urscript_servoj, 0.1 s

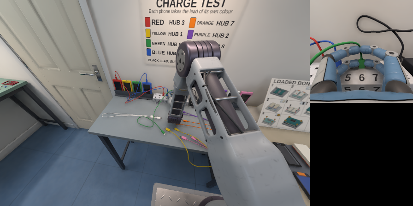R joints -19 60 115 20 -87 89, 953 143 926, 100 -1 2, -1 -100 -1, 0, tips 18 -9 131, 18 5 131, -18 14 130, -18 -13 129. Torso joints 438. Base. Head 9 42. Camera 282 203 1415, 73 11 -67, 15 -99 0
servoj([-0.3270, 1.0497, 2.0142, 0.3412, -1.5150, 1.5562])
rq_move(255)
set_thumb([0.018, -0.009, 0.131])
set_index([0.018, 0.005, 0.131])
set_middle([-0.018, 0.014, 0.130])
set_ring([-0.018, -0.013, 0.129])
set_torso([0.438])
set_base([0.000, 0.000, 0.0000])
set_head([0.1510, 0.7399])

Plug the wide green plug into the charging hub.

servoj([-0.3272, 1.0516, 2.0127, 0.3413, -1.5145, 1.5569])
rq_move(254)
set_thumb([0.018, 0.005, 0.120])
set_index([0.018, -0.017, 0.114])
set_middle([-0.018, -0.007, 0.116])
set_ring([-0.018, 0.007, 0.117])
set_base([0.000, 0.000, 0.0004])
set_head([0.1499, 0.7400])
